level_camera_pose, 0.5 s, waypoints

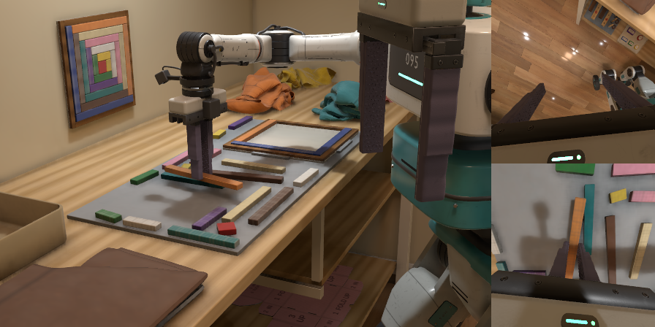R -102 452 1247, 0 100 0, 60 0 80, 20. L 144 206 585, 0 100 0, -19 0 98, 128. Base. Camera 507, -1 33 94, 100 2 0
R475613562500600500560500580020 L536552396500600500481500598128 B500500500

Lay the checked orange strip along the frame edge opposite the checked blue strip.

R498609601500600500555500584011 L536551396
